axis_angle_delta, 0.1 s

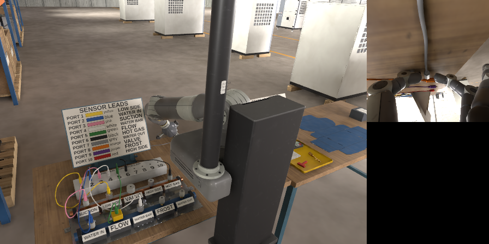R 739 -227 10, 1 -62 -78, 98 -16 13, 26, tips 0 -26 157, 30 124 157, 0 24 160, -30 125 157. Base. Camera -537 540 898, 76 -47 -45, -51 -86 3

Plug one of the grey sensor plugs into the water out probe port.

position: -0.1 -0.3 -0.2; rotation: 0.20 -0.27 0.94 0.2; gripper: 2.7; thumb: 0.0 -0.1 0.2; index: 0.0 0.0 0.0; middle: 0.0 0.0 0.0; ring: 0.0 0.0 0.0
base: 0.0 0.0 0.0
